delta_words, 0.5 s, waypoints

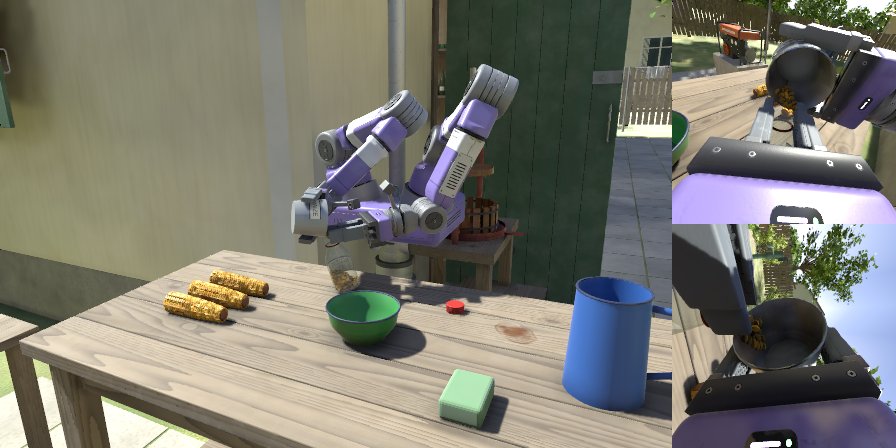R -73 274 1028, -15 -1 -99, 12 -99 -1, 81. L -18 313 1044, -98 11 -19, -19 0 98, 29. Camera 1252, -1 27 96, 100 4 0

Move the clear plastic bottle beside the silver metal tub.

R right 4 down 7 near 14 tipaway 27 cw 3 tipleft 5 close 9 L left 1 away 1 tipaway 0 close 5
